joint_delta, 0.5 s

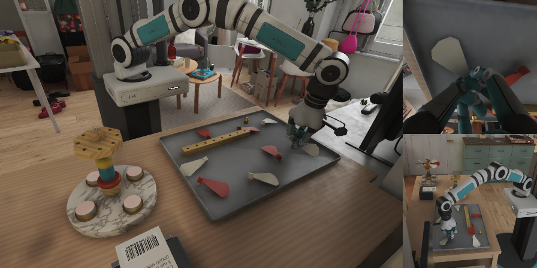R joints -26 56 55 4 76 168, 661 316 31, -14 1 -99, -79 -60 10, 25, tips 0 29 99, 12 -4 148, 5 -15 115, -4 -17 114, -12 -3 147. Torso joints 580. Base. Camera 959 -258 431, -68 47 -56, 55 83 3

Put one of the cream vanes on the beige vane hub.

R534399575505517465506t500500501i491501496m483498481r517499481l508500496
